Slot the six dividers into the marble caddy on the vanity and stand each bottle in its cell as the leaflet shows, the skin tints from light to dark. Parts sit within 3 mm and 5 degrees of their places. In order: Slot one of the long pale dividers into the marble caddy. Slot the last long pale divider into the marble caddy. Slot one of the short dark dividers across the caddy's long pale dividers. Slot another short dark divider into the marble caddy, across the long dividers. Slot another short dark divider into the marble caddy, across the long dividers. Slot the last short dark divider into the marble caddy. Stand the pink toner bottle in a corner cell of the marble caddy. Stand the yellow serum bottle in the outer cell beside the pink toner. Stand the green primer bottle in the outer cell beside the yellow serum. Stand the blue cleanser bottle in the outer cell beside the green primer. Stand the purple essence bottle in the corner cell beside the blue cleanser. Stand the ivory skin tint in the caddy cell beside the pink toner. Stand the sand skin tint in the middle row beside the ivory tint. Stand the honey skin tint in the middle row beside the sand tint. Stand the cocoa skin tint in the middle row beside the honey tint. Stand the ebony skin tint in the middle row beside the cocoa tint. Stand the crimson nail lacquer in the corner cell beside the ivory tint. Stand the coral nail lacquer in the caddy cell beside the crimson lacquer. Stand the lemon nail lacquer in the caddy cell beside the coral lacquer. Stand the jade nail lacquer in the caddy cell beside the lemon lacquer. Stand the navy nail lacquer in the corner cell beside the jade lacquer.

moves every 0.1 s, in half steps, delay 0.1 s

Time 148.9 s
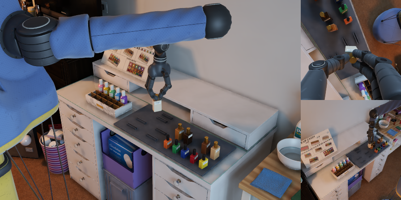C532 R498731633495600498404494471004t500486676i515513678m485512678e543607539

R413502562500524502500e480518582
R415500566502526502500e476514582
R415500566502526500500e471512586
R417502566500526500500e472518584
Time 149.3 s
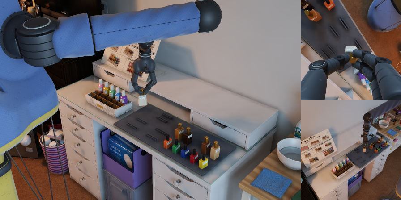C532 R480733647494600499401494491004t500486676i515513678m485512678e539609559

R419502568502524502500e466520581
R419506568502524500500e464520581
R419506568502526500500e460522580
R419506570502526500500e458522580
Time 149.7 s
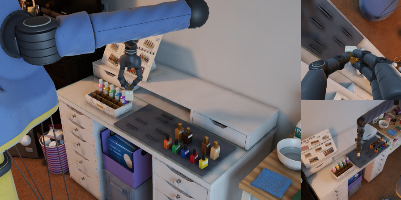C532 R462734663494600500401494510004t500486676i515513678m485512678e531612580

R423506571502524500500e454524578
R421508570500524500500e446524577
R422506573500526500500e444522577
R422510573502526500500e443524573
